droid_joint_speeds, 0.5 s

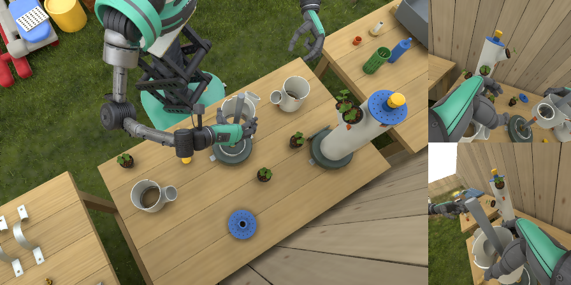R joints 14 46 18 108 98 -80 21, 461 -274 334, -13 81 -57, 99 17 1, 96, tips 15 -12 123, 21 105 124, 4 102 125, -13 99 122, -28 96 106. L joints 45 31 -25 103 77 -61 45, 542 24 353, -18 -86 -49, -98 21 0, 46, tips 15 -16 124, 23 -77 125, 6 -77 125, -10 -40 66, -22 -39 60. Torso joints 246. Base. Camera 571 -629 1138, -16 29 -95, 88 48 0

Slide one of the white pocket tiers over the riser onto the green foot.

[-0.26, -0.24, -0.08, -0.20, -0.12, 0.15, -0.49, 0.10, 0.000, 0.000, 0.000, 0.000, 0.000, 0.000, 0.000, 0.000, 0.000, 0.000, 0.000, 0.000, 0.000, 0.000, 0.000, 0.00, 0.00, 0.00, 0.00, 0.00, 0.00, 0.00, 0.53, 0.000, 0.000, 0.000, 0.000, 0.000, 0.000, 0.000, 0.000, 0.000, 0.000, 0.000, 0.000, 0.000, 0.000, 0.000, 0.000, 0.000, 0.000, 0.000]
